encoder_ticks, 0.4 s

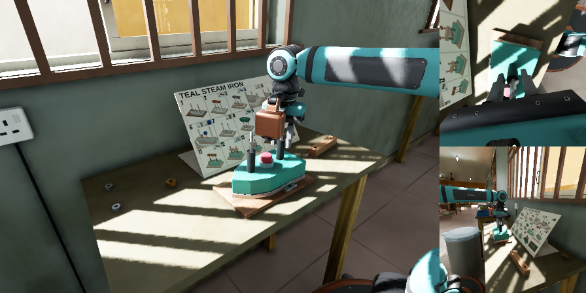R joints -23 -20 110 0 90 -100, 415 150 131, 0 0 -100, -84 -55 0, 34. Camera -101 584 448, 82 -37 -44, -43 -90 -5
1787,1816,3303,2047,3071,906,34

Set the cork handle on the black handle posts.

1801,1819,3276,2047,3096,892,47
